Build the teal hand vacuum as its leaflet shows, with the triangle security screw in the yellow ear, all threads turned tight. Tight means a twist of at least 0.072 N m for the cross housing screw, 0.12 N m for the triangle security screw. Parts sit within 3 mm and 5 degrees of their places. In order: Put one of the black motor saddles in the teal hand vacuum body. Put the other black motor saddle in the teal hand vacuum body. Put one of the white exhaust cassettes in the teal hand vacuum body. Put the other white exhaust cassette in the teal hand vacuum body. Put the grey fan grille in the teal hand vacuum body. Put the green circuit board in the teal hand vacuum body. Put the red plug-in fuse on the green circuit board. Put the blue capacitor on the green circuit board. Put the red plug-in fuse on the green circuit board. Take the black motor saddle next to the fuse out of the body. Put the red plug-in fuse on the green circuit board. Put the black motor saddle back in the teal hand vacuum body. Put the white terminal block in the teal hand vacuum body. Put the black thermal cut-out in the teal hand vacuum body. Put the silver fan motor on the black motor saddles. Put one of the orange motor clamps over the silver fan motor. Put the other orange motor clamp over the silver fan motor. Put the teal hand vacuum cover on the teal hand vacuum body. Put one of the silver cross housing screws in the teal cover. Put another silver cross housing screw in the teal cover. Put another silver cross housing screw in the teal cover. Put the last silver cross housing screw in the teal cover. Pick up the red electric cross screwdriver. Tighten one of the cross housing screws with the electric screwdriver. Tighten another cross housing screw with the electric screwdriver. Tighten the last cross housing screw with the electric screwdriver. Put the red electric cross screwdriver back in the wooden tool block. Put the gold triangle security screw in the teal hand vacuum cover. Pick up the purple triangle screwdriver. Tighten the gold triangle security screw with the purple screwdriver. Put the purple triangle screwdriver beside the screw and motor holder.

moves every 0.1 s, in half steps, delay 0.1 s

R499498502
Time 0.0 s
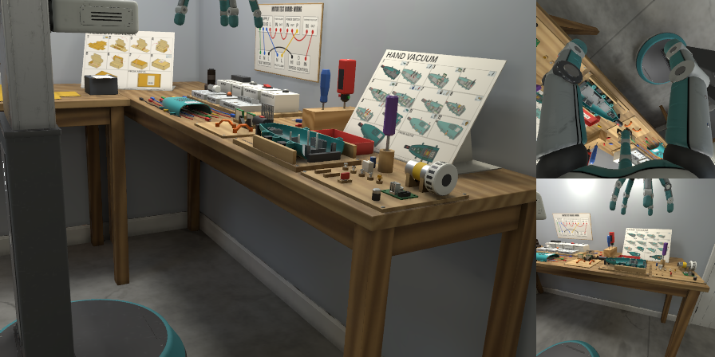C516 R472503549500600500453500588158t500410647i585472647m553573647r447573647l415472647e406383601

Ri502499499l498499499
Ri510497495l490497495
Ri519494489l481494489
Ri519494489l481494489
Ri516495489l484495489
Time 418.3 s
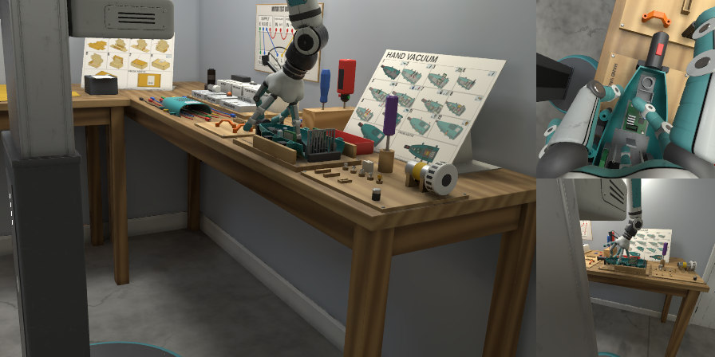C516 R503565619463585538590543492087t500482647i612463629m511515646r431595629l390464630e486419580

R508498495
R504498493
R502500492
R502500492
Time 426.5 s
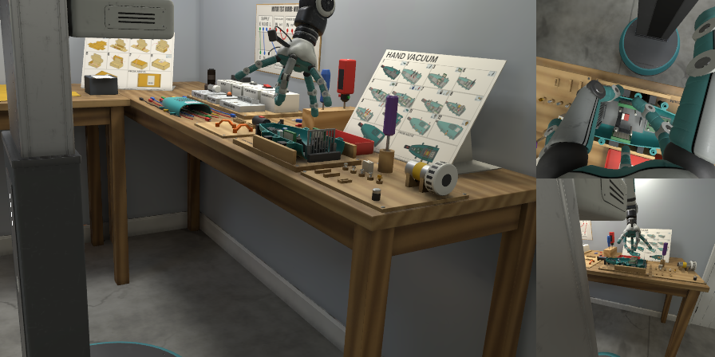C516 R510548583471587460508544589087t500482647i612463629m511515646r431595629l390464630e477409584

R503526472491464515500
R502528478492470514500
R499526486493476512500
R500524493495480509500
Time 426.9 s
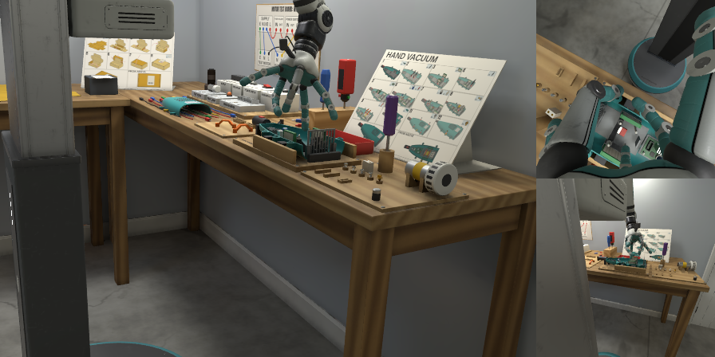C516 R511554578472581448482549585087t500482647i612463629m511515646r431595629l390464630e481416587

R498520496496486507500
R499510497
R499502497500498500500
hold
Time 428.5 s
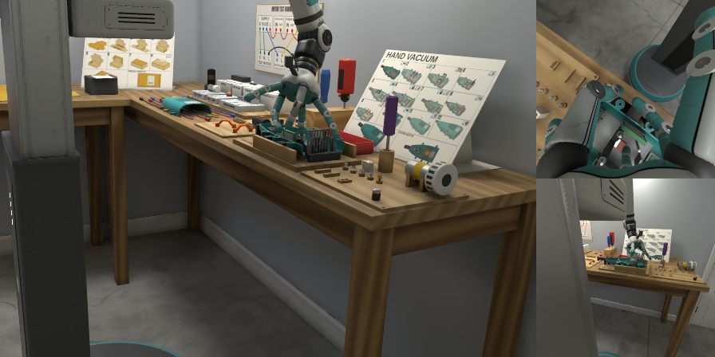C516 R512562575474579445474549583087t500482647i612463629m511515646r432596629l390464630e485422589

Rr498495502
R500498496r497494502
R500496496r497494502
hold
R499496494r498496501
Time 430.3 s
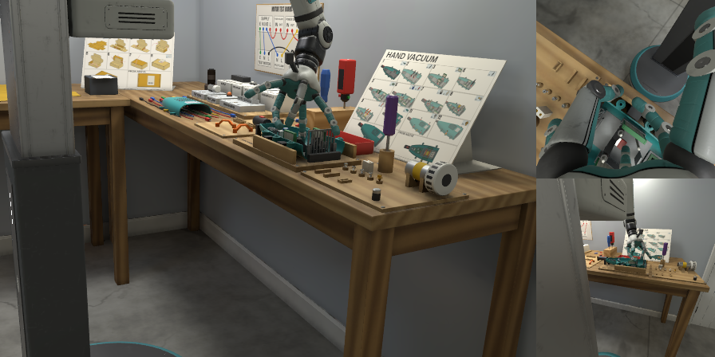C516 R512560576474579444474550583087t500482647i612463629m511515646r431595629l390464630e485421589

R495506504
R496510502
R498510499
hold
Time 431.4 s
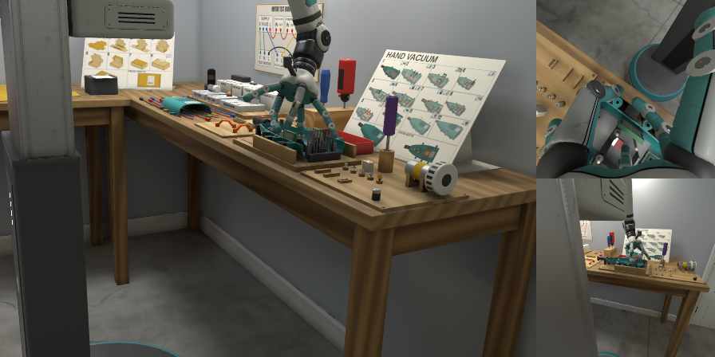C516 R512562577474579445475549583086t500482647i612463629m511515646r432594630l390464630e485423589

R501500494r500501499
R502500492r498502498
R504500490
R502498492
Rr498499499
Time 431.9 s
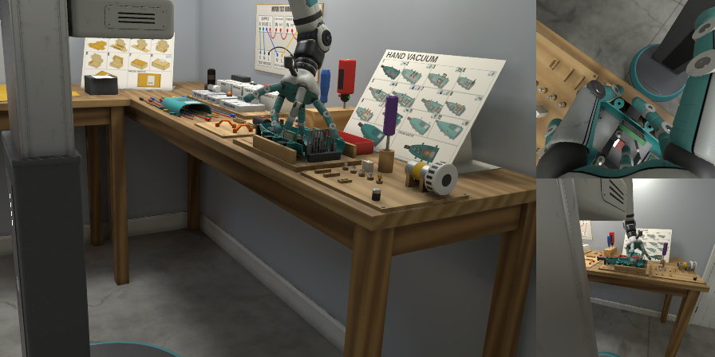C516 R512562575474579445474549583088t500482647i612463629m511515646r431596628l390464630e485423589

Rr498497500
Rr498496501
Rr496496501
Rr496497500
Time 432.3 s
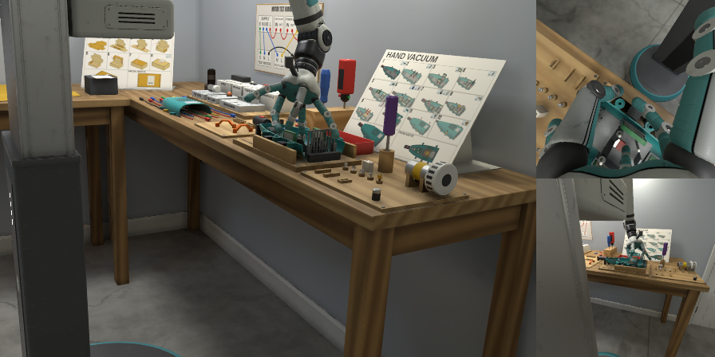C516 R512562576474579445474549583087t500482647i612463629m511515646r431595629l390464630e485423589

R500498493r496497500
R501496494r498497501
R500494496r499497501
Rr500497502
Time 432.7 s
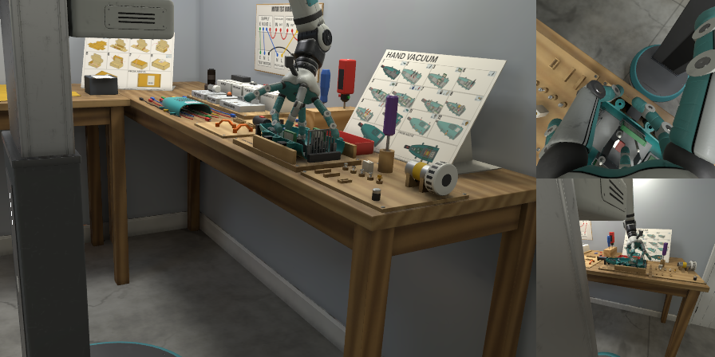C516 R512562575474579445473549583088t500482647i612463629m511515646r429595628l390464630e485422589

Rr501497502
Rr502498502
Rr502498502
Rr502498502
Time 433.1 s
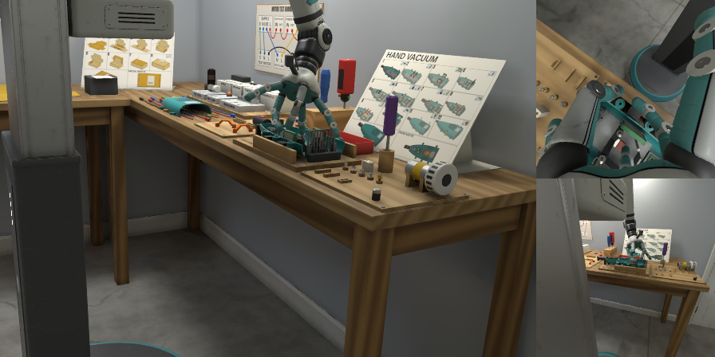C516 R513562575474579445474549583087t500482647i612463629m511515646r431595629l390464630e485422589

hold
Rr500497502
Rr498496501
Rr497496501
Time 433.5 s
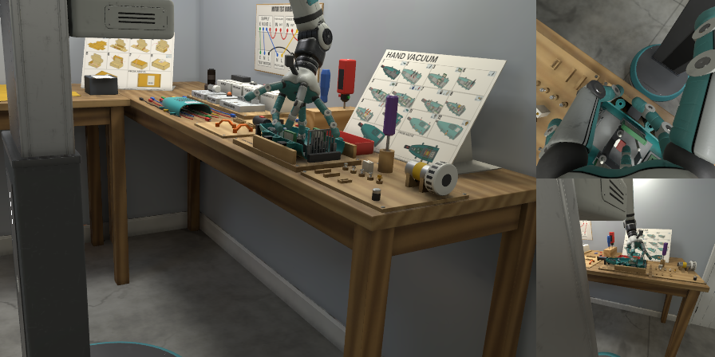C516 R513562575474579445474549583087t500482647i612463629m511515646r432596629l390464630e485422588

R499498494r496495501
R500496493
Rr496497500
R501496494
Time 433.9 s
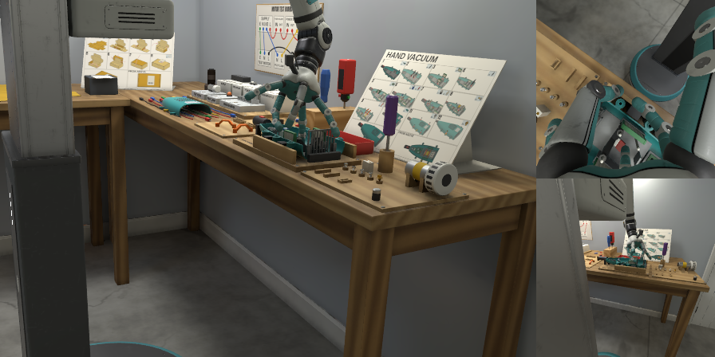C516 R513561575474579445473549583087t500482647i612463629m511515646r430594629l390464630e485421588

R500496493r498498500
R500496493r500498501
R501496494r501498501
R501496494r502499502
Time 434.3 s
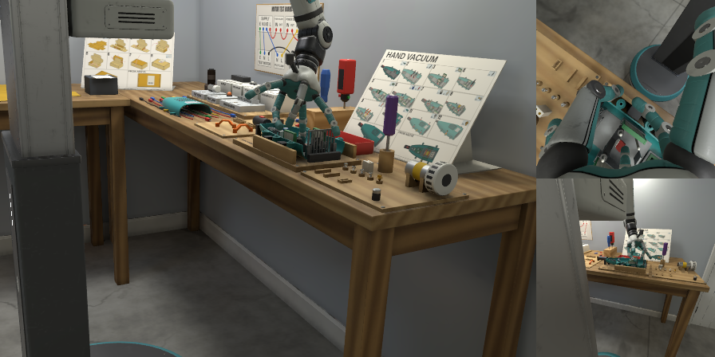C516 R513560575474579445473549583087t500482647i612463629m511515646r431595629l390464630e485421588

R500496493r502499501
R499496490
Rr500498501
R500498493r498498500
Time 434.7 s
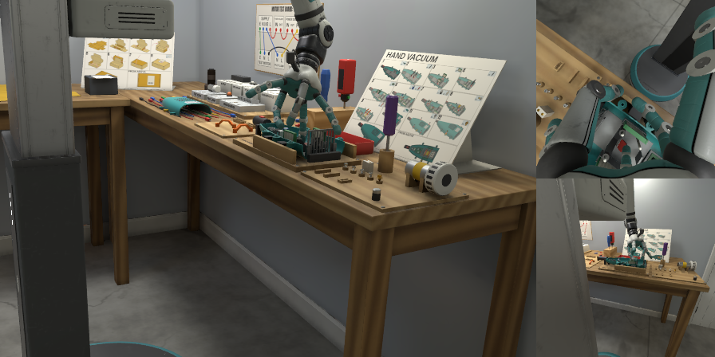C516 R513560574474580445474549583086t500482647i612463629m511515646r433595630l390464630e485420587

R500498493r496497500
Rr495498499
Rr494498498
hold
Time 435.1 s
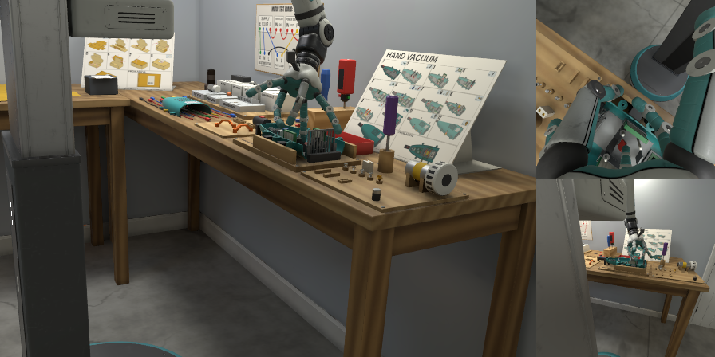C516 R513559574474580445474549583087t500482647i612463629m511515646r431595629l390464630e485420587

hold
hold
Rr496500498
Rr497501498
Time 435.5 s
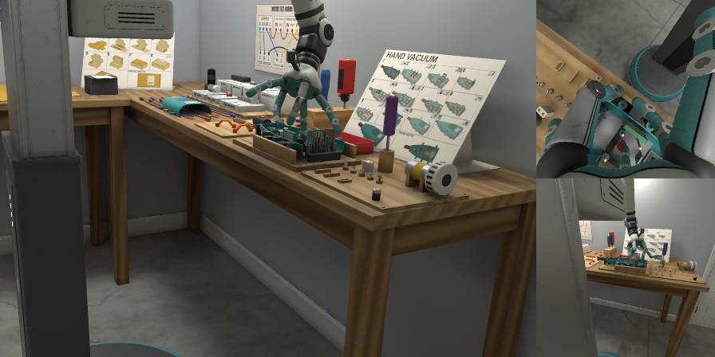C516 R513559574474580445473549583087t500482647i612463629m511515646r430594629l390464630e485420587

hold
Rr499501499
Rr500499500
Rr501498502
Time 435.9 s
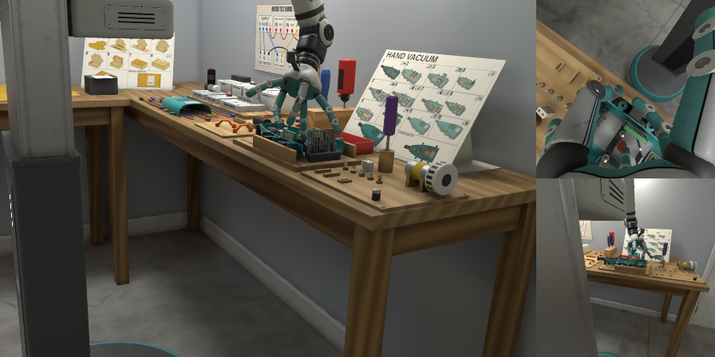C516 R513559574474579445474549583088t500482647i612463629m511515646r430597628l390464630e485420587

Rr500497502
Rr500496502
Rr499495502
Rr498495502
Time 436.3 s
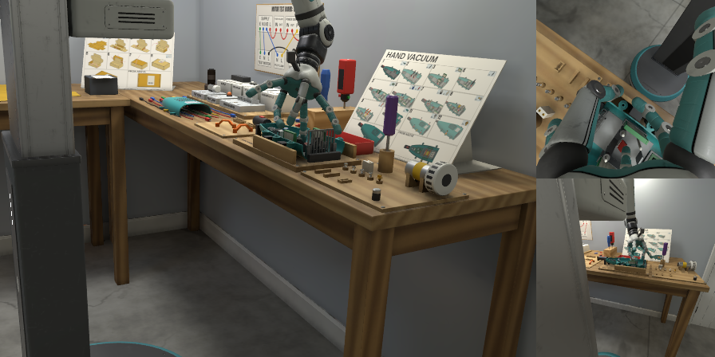C516 R513559574474580445474549583086t500482647i612463629m511515646r432595630l390464630e485420587

R499498494r497495501
R500498493r496497500
R500498493r496498499
R500500493r497501498
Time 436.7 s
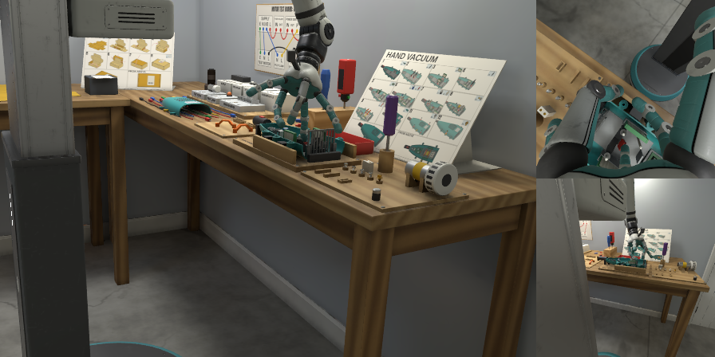C516 R514559574474580445474549583086t500482647i612463629m511515646r430593630l390464630e484420587

R500500493r498502498
R501500491r500503498
R502498492r500503498
R501498494r501502499
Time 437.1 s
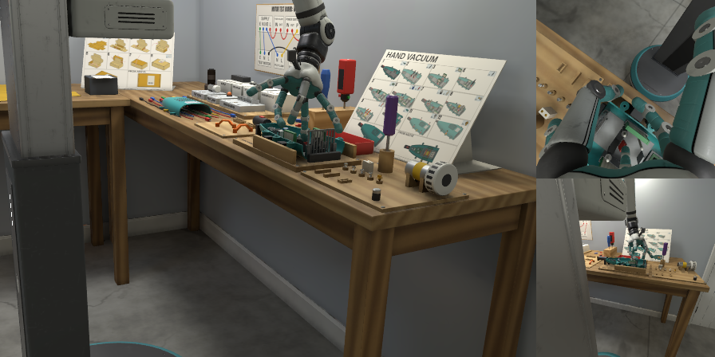C516 R514558573474580445474549583087t500482647i612463629m511515646r431596629l390464630e485419586

R500500493
R500500493r499499500
R500498493r497497501
Rr496495501
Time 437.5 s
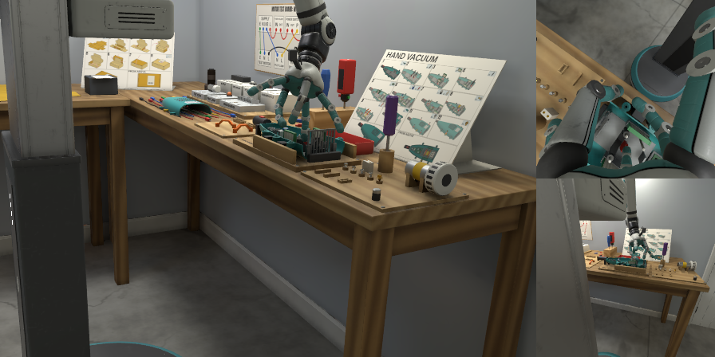C516 R514558572474580445474549583087t500482647i612463629m511515646r432597629l390464630e485419586

R501500494r497495502
Rr497495502
R500502496r499496501
Rr500498501
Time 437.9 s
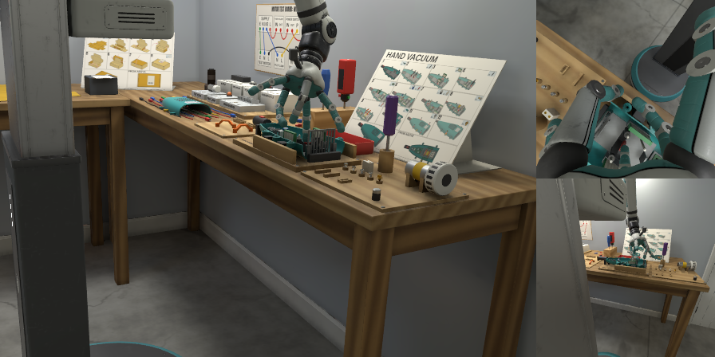C516 R515558572474580445474549583086t500482647i612463629m511515646r430593630l390464630e485419585

Rr502500501
Rr503502500
Rr503504499
R498500496r502504498
R496498495r501504498
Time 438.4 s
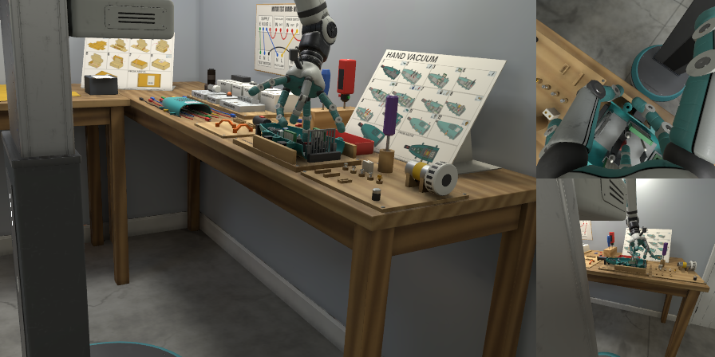C516 R515558572474580445475549583086t500482647i612463629m511515646r433595630l390464630e485419585

R496496495r498502498
R498496496r496500498
R499496497r495497499
R498496499r496495501
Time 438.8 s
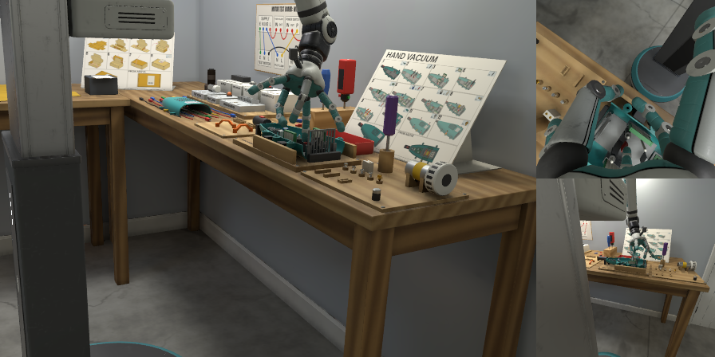C516 R515557572474579445475549583088t500482647i612463629m511515646r431597628l390464630e485419585

R498494499r497495501
R498490499r498497501
R497488501r501500500
R496488502r502503499
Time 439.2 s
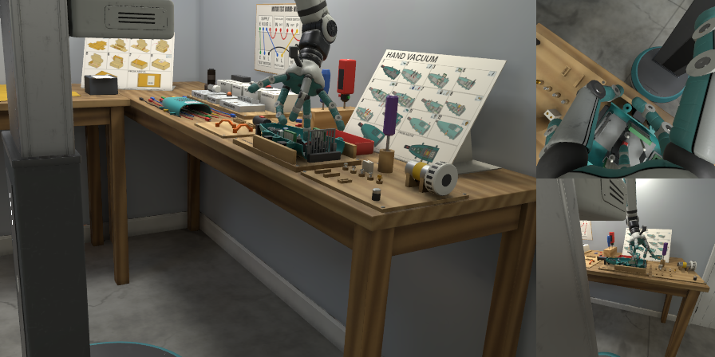C516 R515556572474579445474550583086t500482647i612463629m511515646r428591630l390464630e484418585

R496488502r502503499
R496488502r501503499
R497492501
hold
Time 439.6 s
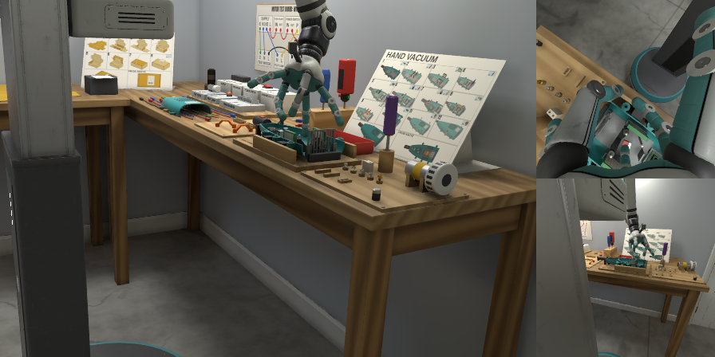C516 R514554573474579444474550583086t500482647i612463629m511515646r431594630l390464630e483416586

hold
R501504498
R501510498
R500514500
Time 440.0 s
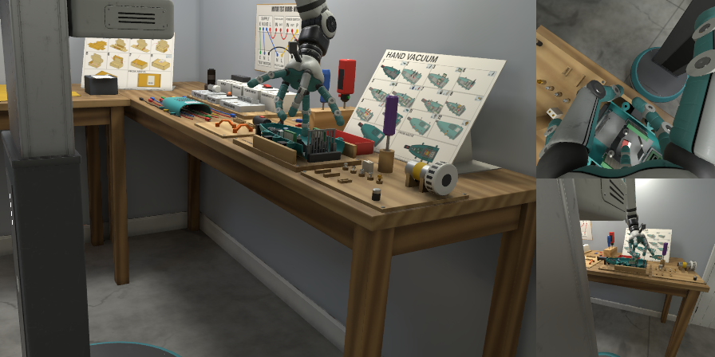C516 R514555573474579444474550583087t500482647i612463629m511515646r431595629l390464630e483417586

R498514499
R500512500
R500512500
R499512497
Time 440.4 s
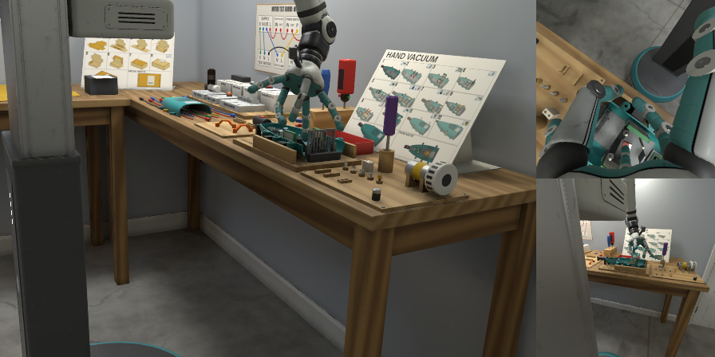C516 R514558573473579444474550583087t500482647i612463629m511515646r431595629l390464630e485420587

R499510497
R501508498
R500506500
R498506499
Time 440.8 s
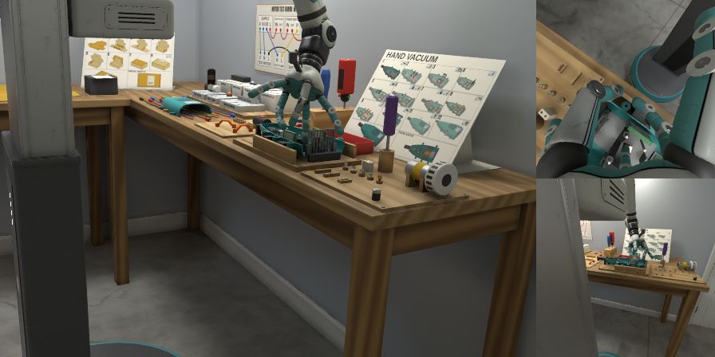C516 R515560573473579444474550583087t500482647i612463629m511515646r431595629l390464630e486422587

R497506498
R495504504
R493502512
R492500514r501500500
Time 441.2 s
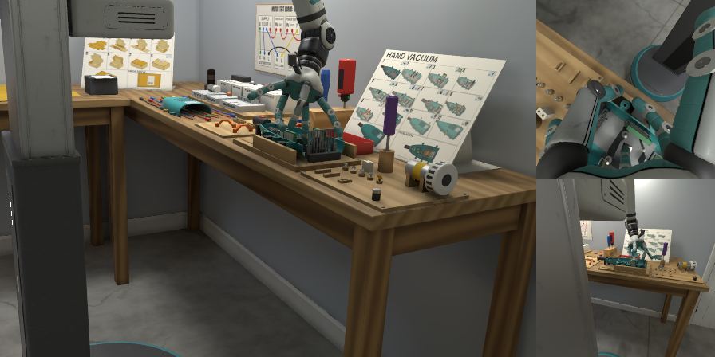C516 R514561575474579445475549583087t500482647i612463629m511515646r431595629l390464630e485422588

R492500514
R492500514r502499501
R492500514r501500500
R493496507r499502499
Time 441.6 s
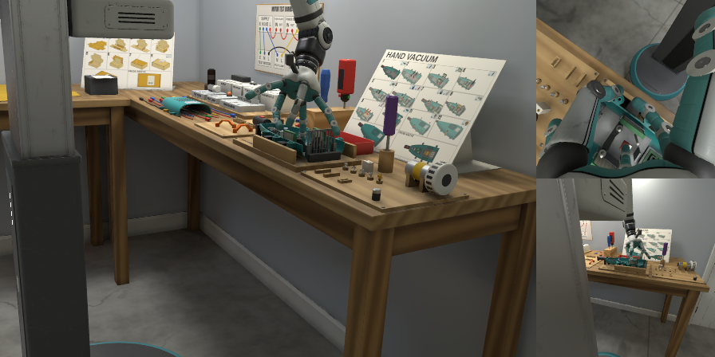C516 R513561578474579445475549583085t500482647i612463629m511515646r433593631l390464630e485422590

R496492500
R499488494r498502498
R500488493
R501488491r500499500
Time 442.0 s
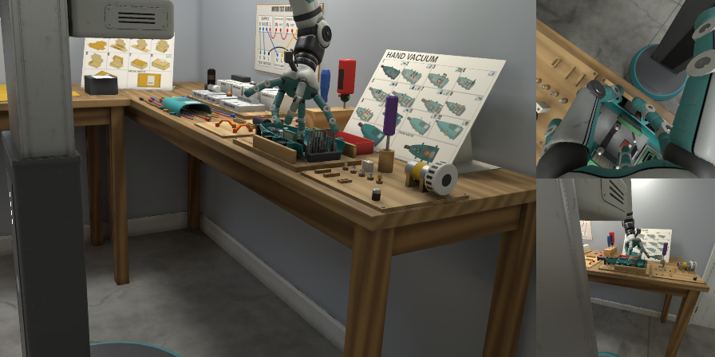C516 R512559578474579445474550583087t500482647i612463629m511515646r431596629l390464630e484421590

R502488492
R501492494
hold
hold
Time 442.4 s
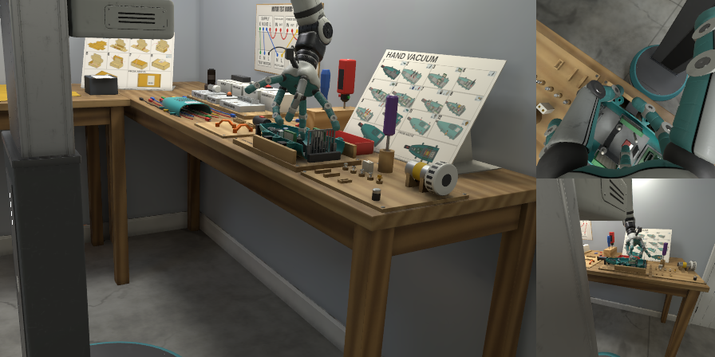C516 R513558577474579444474550583086t500482647i612463629m511515646r432594630l390464630e483420589

hold
R497482501501506498500
R496466502504512498500
R492462509506520494500
R485466517507530493500
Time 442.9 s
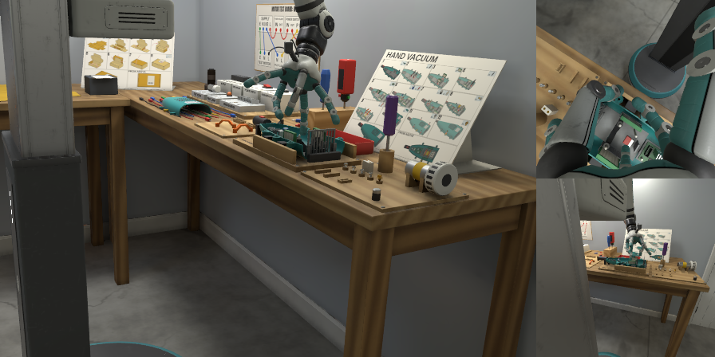C516 R512552579471581449483548586086t500482647i612463629m511515646r432594630l390464630e481415587

R482472526508540491500
R478476531508546491500
R477480533509550494500
R476486535508552495500
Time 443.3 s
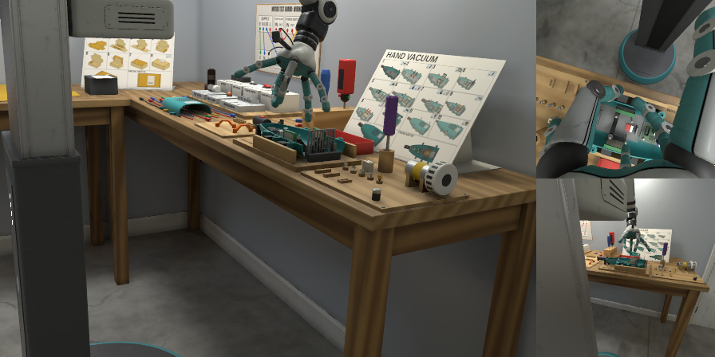C516 R507547586462586465516543589086t500482647i612463629m511515646r432594630l390464630e478410584

R476494535506554499500
R476502535506554501500
R478510531505552503500
R480518528502548504500
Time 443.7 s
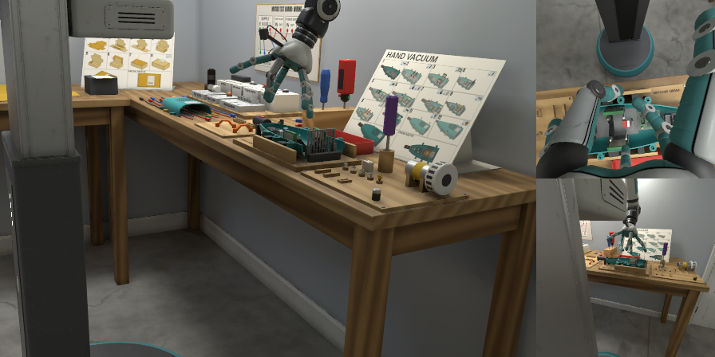C516 R502548595452586485550541577086t500482647i612463629m511515646r432594630l390464630e479409581

R485524521500542507500
R489528514500536507500
R493530507500530507500
R493530503500526507500
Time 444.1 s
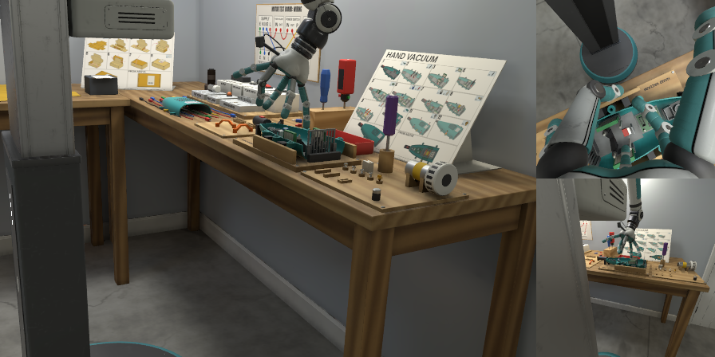C516 R499554599445584499567544560086t500482647i612463629m511515646r432594630l390464630e483415580

R494526501501520506500
R498520499501514503500
R499510497
R498502499500502500500
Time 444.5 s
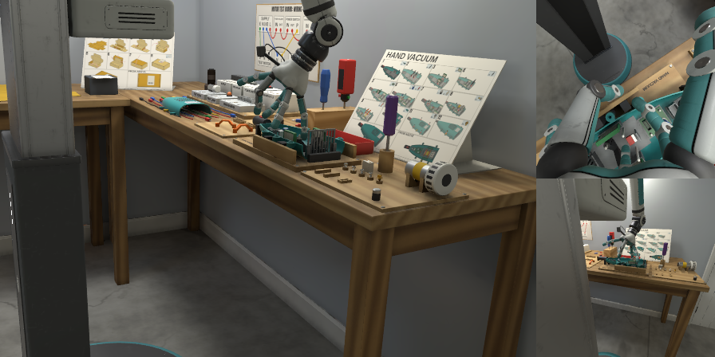C516 R499559600443582505572546552086t500482647i612463629m511515646r432594630l390464630e487418579

hold
hold
R496500502
R494502506
R493504507
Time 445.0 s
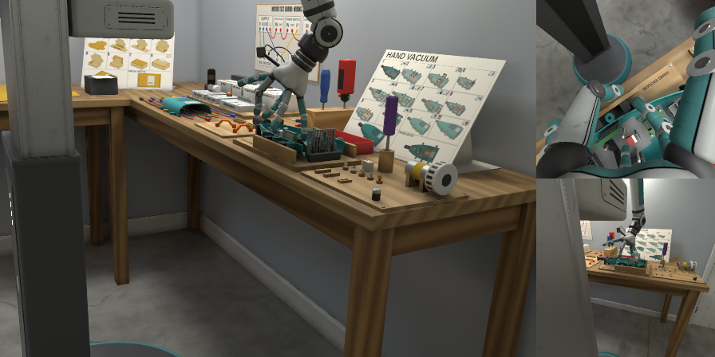C516 R498559600443582506572546552086t500482647i612463629m511515646r432594630l390464630e486419580

R490502508
R490502508
R493504507
R496508502
